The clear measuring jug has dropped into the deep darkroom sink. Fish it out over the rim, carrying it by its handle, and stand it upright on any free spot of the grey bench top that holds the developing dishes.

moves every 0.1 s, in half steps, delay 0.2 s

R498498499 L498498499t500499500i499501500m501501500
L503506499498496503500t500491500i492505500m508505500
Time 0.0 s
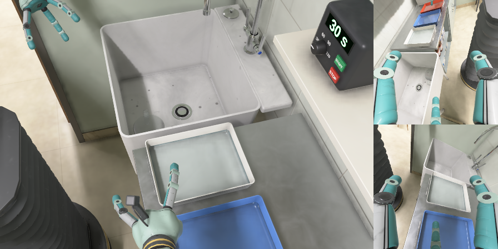C557 R486675320488554583599508509142t500418647i571541647m429541647e442675233 L410668443553558438430489429142t500582647i571459647m429459647e328681477

L513518502496490509500t500488500i490506500m510506500
L527534506492482519500t500489500i490506500m510505500
L538548508491476525500t500492500i490505500m510505500
L546556511489472531500t500494500i490505500m510505500
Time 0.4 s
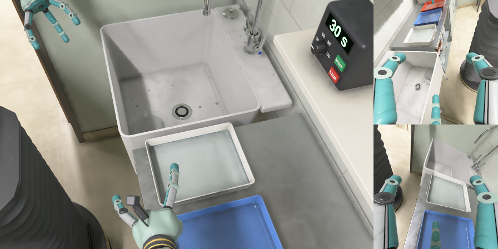C557 R486675320488554583599508509142t500418647i571541647m429541647e443675233 L412671444553560439434484427125t500571647i561465647m439465647e328681477

L548560510488468533500t500495500i490505500m510506500
L550562511487468535500t500495500i491506500m509506500
L550562511487466535500t500493500i490506500m510506500
L549562513487466535500t500492500i490506500m510506500
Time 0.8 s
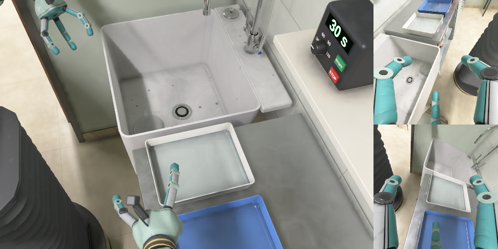C557 R486675320488554583599508509142t500418647i571541647m429541647e443675233 L420681446551565444451468419103t500563647i550471647m450471647e330679479

L547560512487466535500t500491500i490506500m510506500e538488511
L546558511487466535500t500492500i490506500m510506500e545496508
L546558511487466535500t500492500i490506500m510506500e553508503
L546556511487466535500t500492500i489506500m511506500
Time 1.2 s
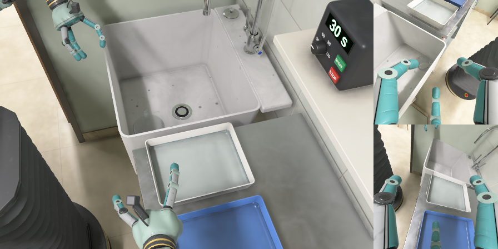C557 R486675320488554583599508509142t500418647i571541647m429541647e443675233 L429692448547571448475454415079t500553647i538478647m462478647e336676481

L546556511488468533500t500489500i494503500m506503500
L544556510488468533500t500488500i495503500m505503500
L544554510487468535500t500488500i497502500m504502500
L544552510487466535500t500498499i498501499m502501499
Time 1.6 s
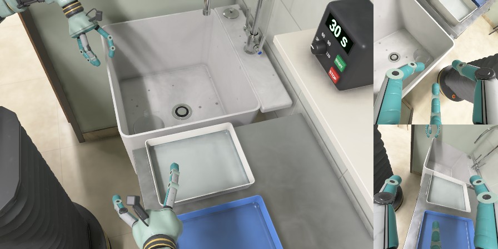C557 R486675320488554583599508509142t500418647i571541647m429541647e442675233 L436702450542576450501445416057t500541647i529483647m471483647e345679480

L544552510487466535500t500492498i487507496m513507496
L542550508489466536500t500495500i499501500m501501500
L541550507489466536500t500493499i493504498m507504498
L539548509487468535500t500486496i487508494m513508494
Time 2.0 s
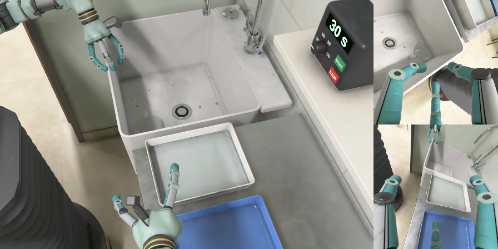C557 R486675320488554583599508509142t500418647i571541647m429541647e442675233 L444711452535580452528442424039t500532646i521487645m479487645e355683479

L538546508487468535500t500499500i504498501m496498501
L537546510487468535500
L536544507489466536500t500507503
L535546509487466535500
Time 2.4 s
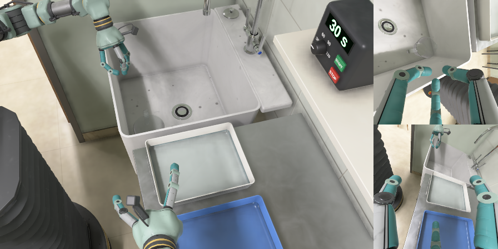C557 R486675320488554583599508509142t500418647i571541647m429541647e442675233 L450719454528583451552444436035t500527645i521488645m479488645e365685476

L533548507487466535500
L533552507487468535500e567516470
L533556507490468534500
L532562506490468534500
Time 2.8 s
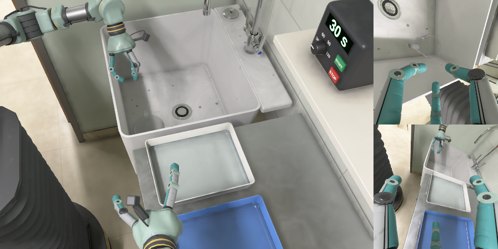C557 R486675320488554583599508509142t500418647i571541647m429541647e442675233 L456727455520584449574453452045t500531647i526485646m474485646e375687472

L532568506488468533500
L527568506490472529500
L521562504491476525500
L513542502495484516500
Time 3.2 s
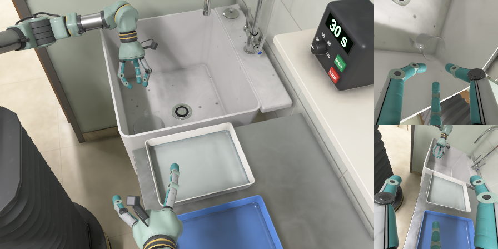C557 R486675320488554583599508509142t500418647i571541647m429541647e442675233 L462739456513583446589466469045t500531647i526485646m474485646e386689467

L507522500
L500506500501496503500
L498500499
hold
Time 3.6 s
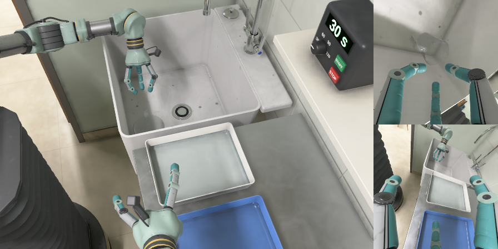C557 R486675320488554583599508509142t500418647i571541647m429541647e442675233 L464744456511583445593472476045t500531647i526485646m474485646e391690464

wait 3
L497496498
L496494499
hold
hold
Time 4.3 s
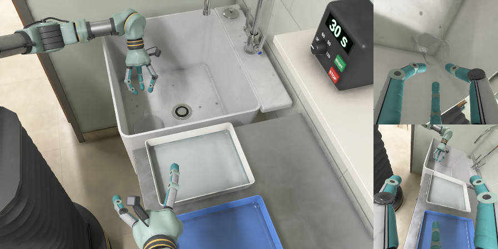C557 R486675320488554583599508509142t500418647i571541647m429541647e442675233 L464744456511583445593472476045t500531647i526485646m474485646e391690464

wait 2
Le507490500
Le507480507
Le506470513
Le505466515
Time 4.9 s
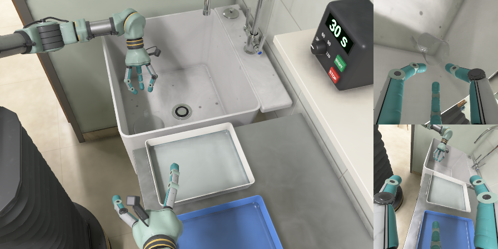C557 R486675320488554583599508509142t500418647i571541647m429541647e442675233 L463744457511583445593472476045t500531647i526485646m474485646e390689464

L498496499e507464514
Le508464513
Le510464511
Le511464509
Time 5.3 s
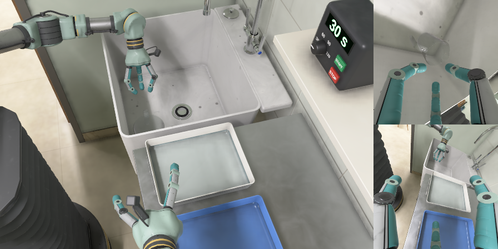C557 R486675320488554583599508509142t500418647i571541647m429541647e442675233 L463744456511583445593472476045t500531647i526485646m474485646e390683467

Le512464508
Le513464506
Le516464505
Le518464502
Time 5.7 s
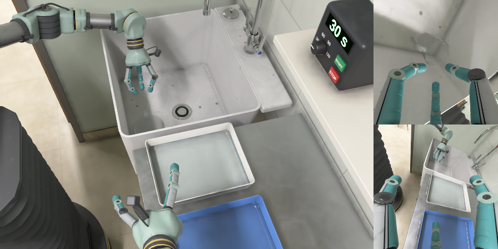C557 R486675320488554583599508509142t500418647i571541647m429541647e442675233 L464744456511583445593472476045t500531647i526485646m474485646e391677470

Le519466500
Le520466499
Le521466497
Le519468496
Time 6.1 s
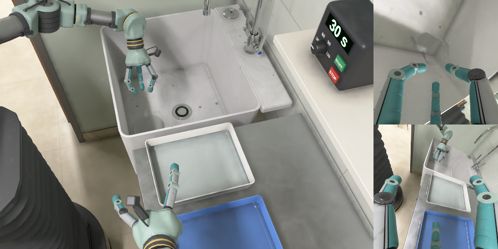C557 R486675320488554583599508509142t500418647i571541647m429541647e442675233 L464744456511583445593472476045t500531647i526485646m474485646e393671471

Le523466494
Le524468492
Le525468490
Le524474489
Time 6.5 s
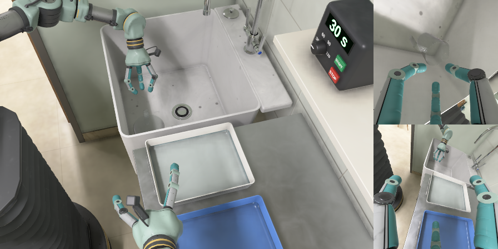C557 R486675320488554583599508509142t500418647i571541647m429541647e442675233 L463744456511583445593472476045t500531647i526485646m474485646e395665471

hold
hold
hold
hold
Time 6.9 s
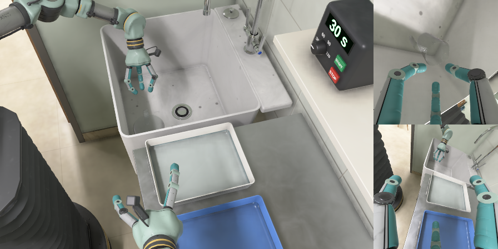C557 R486675320488554583599508509142t500418647i571541647m429541647e442675233 L464744456511583445593472476045t500531647i526485646m474485646e397661470

hold
R497502498 L497502498
R497514498e502516504 L497514498e509520494
R497532498e502534504 L497532498e509538494
R497550501e502550504 L497550498e510556492
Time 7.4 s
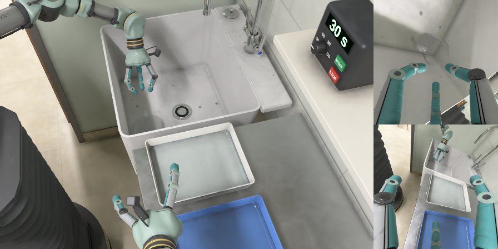C557 R486676320488554583599508509142t500418647i571541647m429541647e442676233 L464745456511583445593472476045t500531647i526485646m474485646e397662470

R499558502e502556504 L498558499e510564492
R499556502e504556505 L498556499e509562494
R498554499e504558505 L498554499e506562494
R497552498e504558505 L496552499e505560496
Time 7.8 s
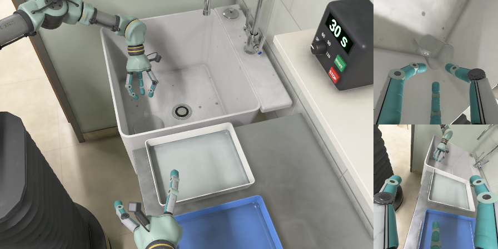C557 R486685320488554583599508509142t500418647i571541647m429541647e442684233 L464754456511583445593472476045t500531647i526485646m474485646e398670469

R497548498e504556505 L497548498e505558496
R497538501e506548506 L497538498e504550498
R497522501e507532504 L498522499e504534498
hold
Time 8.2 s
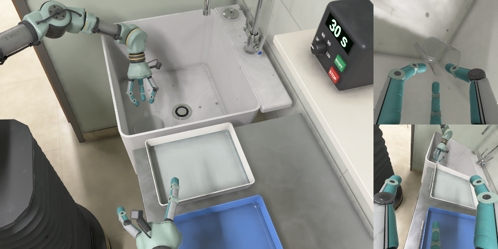C557 R486694320488554583599508509142t500418647i571541647m429541647e442693233 L463763456511583445593472476045t500531647i526485646m474485646e398679470

hold
hold
hold
hold
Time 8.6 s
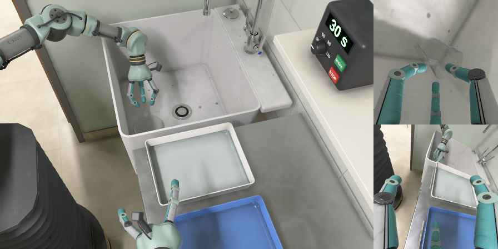C557 R486695320488554584599508509142t500418647i571541647m429541647e442695233 L463764457511583445593472476045t500531647i526485646m474485646e397681470

hold
L498516499
L497536501499498502500
L497558501
L497568501499496504500
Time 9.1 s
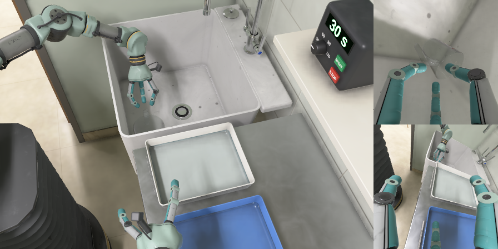C557 R486695320488554583599508509142t500418647i571541647m429541647e442695233 L463766457511583445593472476045t500531647i526485646m474485646e398683469

L497568498
L497560498
L497546498
L497534498501500498500
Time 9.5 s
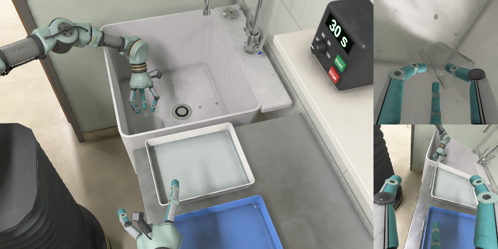C557 R486695320488554583599508509142t500418647i571541647m429541647e442695233 L463777457510583445594474478045t500531647i526485646m474485646e402692464

hold
L497508498
L498500499
Lt500495500i497502500m503502500
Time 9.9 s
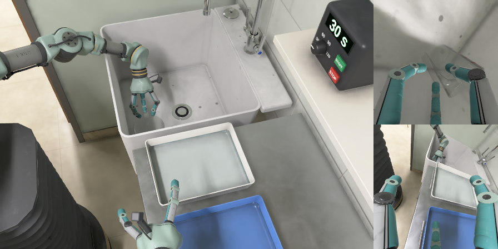C557 R486695320488554583599508509142t500418647i571541647m429541647e442695233 L463782457510583445594474478045t500531647i526485646m474485646e403696461

Lt500494500i496502500m504502500
Lt500494500i496502500m504502500
Lt500494500i496502500m504502500
Lt500494500i496502500m504502500
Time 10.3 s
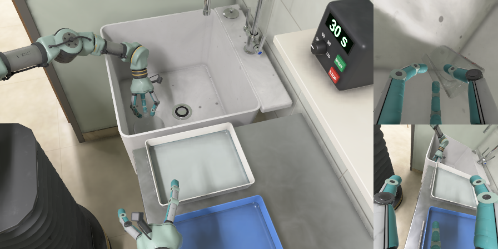C557 R486695320488554583599508509142t500418647i571541647m429541647e442695233 L464782457511583445594473478036t500525647i523487646m477487647e403697461

Lt500494500i496502500m504502500
Lt500494500i496502500m504502500
Lt500494500i496502500m504503500
Lt500494500i496502500m504503500
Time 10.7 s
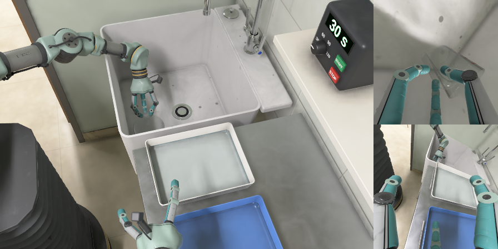C557 R486695320488554583599508509142t500418647i571541647m429541647e442695233 L464782457511583445594473478025t500518647i519489647m481489647e403697461

Lt500494500i496503500m504503500
Lt500494500i496503500m504502500
Lt500499500i500501500m505502500
Lm505502500
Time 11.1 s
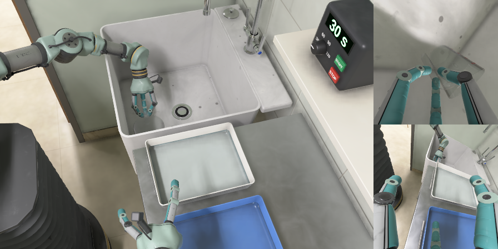C557 R486695320488554583599508509142t500418647i571541647m429541647e442695233 L464782457511583445594473478015t500512648i516491647m486492647e403697461

Lt500495498i496503498m503502499
Lt500489495i489506495m508504495
Lt500487494i486508493m510506493
Li487509493m511506493
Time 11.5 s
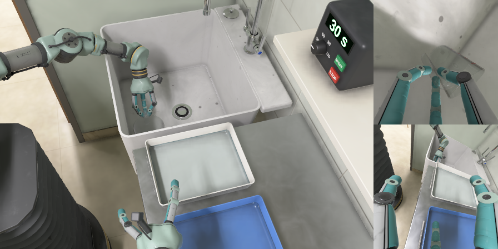C557 R486695320488554583599508509142t500418647i571541647m429541647e442695233 L464782457511583445594474478012t500510647i515491647m488493647e403697461

Lt500491495
Li487511493m510503495
Lt500491495i486511492
hold
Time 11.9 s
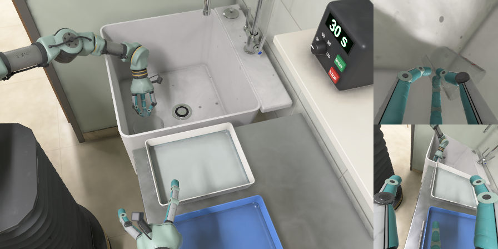C557 R486695320488554583599508509142t500418647i571541647m429541647e442695233 L464783457510583446594474478010t500509646i515490647m489495645e403697461

Li486512492m510502495
Lm511502495
Lt500490495i485512491
Li485512491
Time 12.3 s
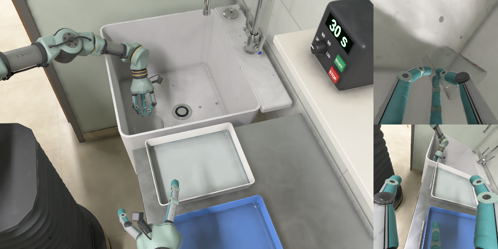C557 R486695320488554583599508509142t500418647i571541647m429541647e442695233 L464783457510583446594474478009t500509646i515490647m489495645e403696461

L495494497
Lm511503495
Lm511503494
Lt501489494i484512490m512503494
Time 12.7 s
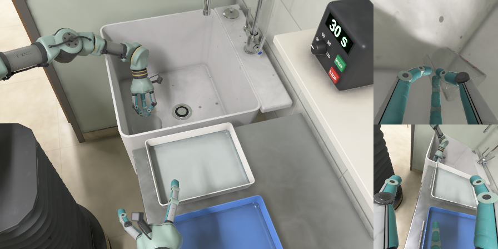C557 R486695320488554583599508509142t500418647i571541647m429541647e442695233 L463782457511583446594474478009t500508646i515491647m490495645e403696461

L497494498
Lt501489494i483512490
Lt501489494
L497490498t501488494i482512489m512503493
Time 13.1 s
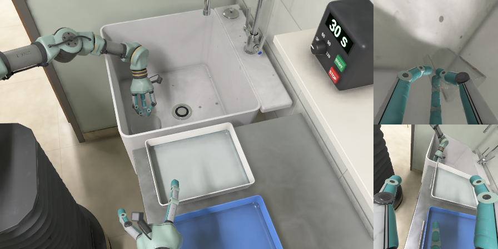C557 R486695320488554583599508509142t500418647i571541647m429541647e442695233 L463782457511583446594474478009t500508646i516491647m491495645e403696461

L495480497t501488494
L495466497
L495454497t501489494m512503494
L496442499
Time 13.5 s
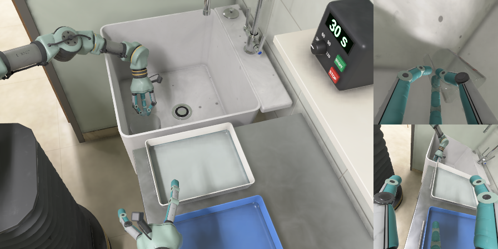C557 R486695320488554583599508509142t500418647i571541647m429541647e442695233 L463780457511583446594474478008t500508646i516491647m491494645e402694463

L496432499t501489494m511503494
L496428499497500501500t501489494
L497432498t501489494
L497448498t502489494
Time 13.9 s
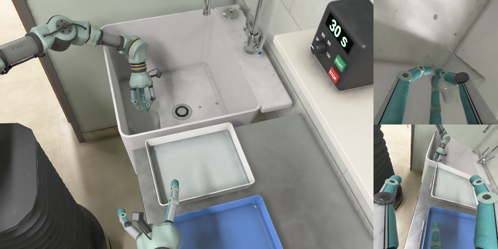C557 R486695320488554583599508509142t500418647i571541647m429541647e442695233 L463771457511583446594473478008t500508646i516491647m491494645e399686468

L497466498t502489494
Lt502489494i481512488
Lt502489494
Lt502489494m510503495
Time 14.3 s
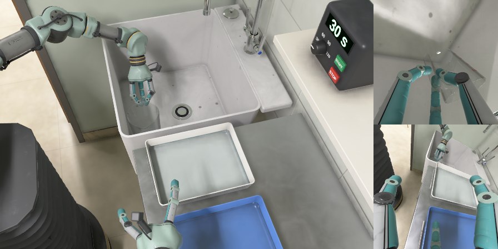C557 R486695320488554583599508509142t500418647i571541647m429541647e442695233 L463765457510583445594474478008t500508646i516491647m491494645e397682470

Lt502489494
Lt502489494m510502495
Lt502489494
L498498499t502490494
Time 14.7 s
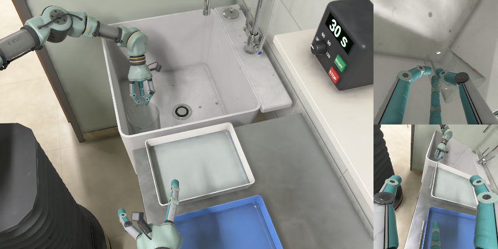C557 R486695320488554583599508509142t500418647i571541647m429541647e442695233 L463764457510583445594474478008t500508646i515491647m491494645e397682470

Lt502490494
Lt502490494
Lt502490494
Lt502490494
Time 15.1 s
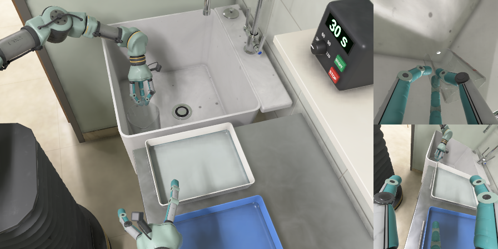C557 R486695320488554583599508509142t500418647i571541647m429541647e442695233 L463765457510583445594474478008t500508646i515491647m491494645e398682469

Lt502490494
Lt502490495
L498492499t502490495
L505472503498492499500t502490495i480513488
L514446507498484499500t502490494
L525414514498474499500t502489494e494448513
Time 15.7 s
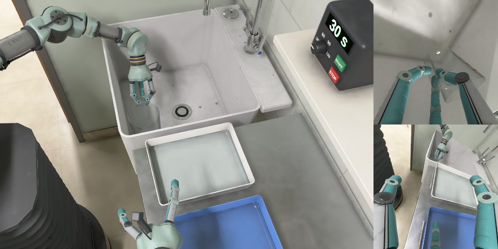C557 R486695320488554583599508509142t500418647i571541647m429541647e442695233 L464764457511583445594474479008t500508646i515491647m491494645e398682470

L532392514497468501500t502489494e487436513
L539380514497462501500t502490494e490432512
L542374508496460502500t502490494m510501495
L547374505496458502500t502490494
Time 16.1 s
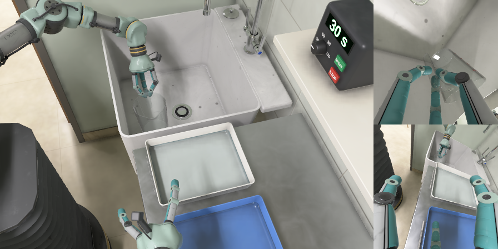C557 R486695320488554583599508509142t500418647i571541647m429541647e442695233 L469749459520582447596474495008t500508646i515491647m491494645e395672473

L553372496496456499500t502490494
L559376491496454499500t502490495
L561378483496454499500t502490495i480513487
L565384473496454499500t502490495
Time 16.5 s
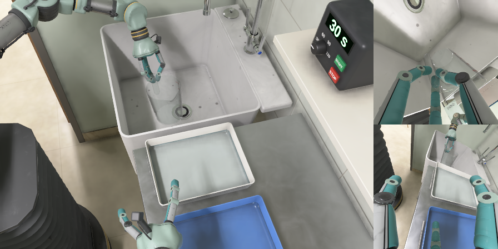C557 R486695320488554583599508509142t500418647i571541647m429541647e442695233 L478729460532582452595474519008t500508646i515491647m491494645e393661473

L568390466496452499500t502490494
L574398455496452499500t502490494
L577406448496452499500t502490495e544432455
L580414435496452499500t502490495e556440448
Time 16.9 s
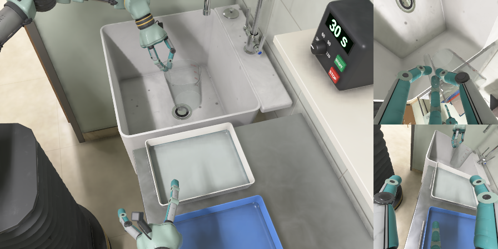C557 R486695320488554583599508509142t500418647i571541647m429541647e442695233 L490711455543581460587475544008t500508646i515491647m491494645e395651470

L583422425497454501500t502490495e558448440
L584434416498456499500t502490495e565458433
L585444410497456498500t502490495e575464422
L586456405497458498500t502490495m510501496e575474415
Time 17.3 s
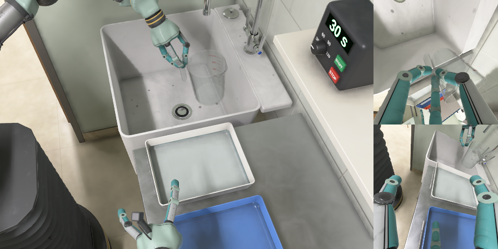C557 R486695320488554583599508509142t500418647i571541647m429541647e442695233 L504699444551581471573477565008t500508646i515491647m491494645e403641462

L585464400497460498500t502490495i479512487e577482407
L583474394497464498500t502490495
L580482392497466498500t502490494
L578490391497470498500t502490495e583516384
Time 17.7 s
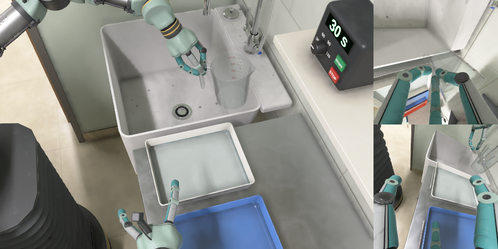C557 R486695320488554583599508509142t500418647i571541647m429541647e442695233 L519693429557581483556478580009t500508646i515491647m491494646e415636447

L574496393499472497500t502490495i480513487e579528379
L568506399499476497500t502491495
L561514406499482497500t502491495
L553520415499488497500t502491495
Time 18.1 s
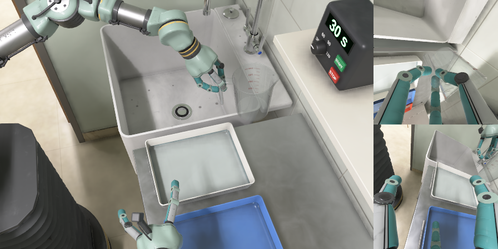C557 R486695320488554583599508509142t500418647i571541647m429541647e442695233 L532693411559580491542478588009t500508646i515491647m491494646e427638428

L546524425499492497500t502491495
L534532441499494497500t502491495
L522538459t502491495
L510542478t502491495
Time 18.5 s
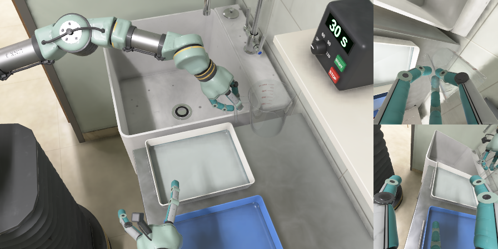C557 R486695320488554584599508509142t500418647i571541647m429541647e442695233 L541697398559580495537479590009t500508646i515491647m491494646e435647411

L501540491t502491495
L495534497t502491495
L493526500t502491495
L492516502t502491495
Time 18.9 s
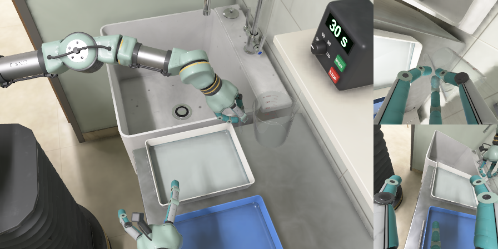C557 R486695320488554583599508509142t500418647i571541647m429541647e442695233 L543704395560580495536479591009t500508646i515491647m491494646e437653407

Lt502491495m511501495
Lt502491495
Lt502491495
Lt502491495
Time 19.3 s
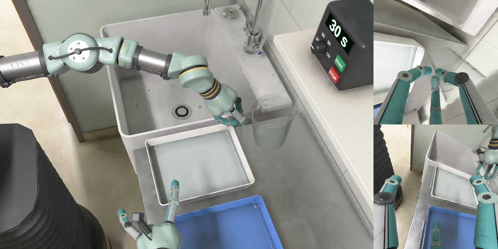C557 R486695320488554584599508509142t500418647i571541647m429541647e442695233 L543707395560580495536479591009t500508646i515491647m491494646e437653408

Lt502491495i480514486
Lt502491495
Lt502491495m511500495
L491496503t502491495
Lt502491495
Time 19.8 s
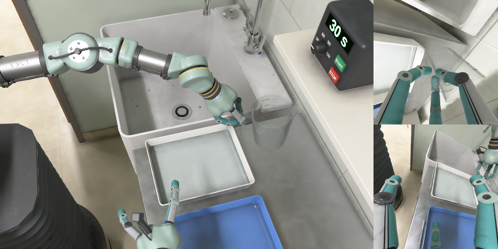C557 R486695320488554584599508509142t500418647i571541647m429541647e442695233 L543707395560580495536479591009t500508646i515491647m491494646e437653408

Lt502491495
Lt502491495
Lt502491495
Lt502491495
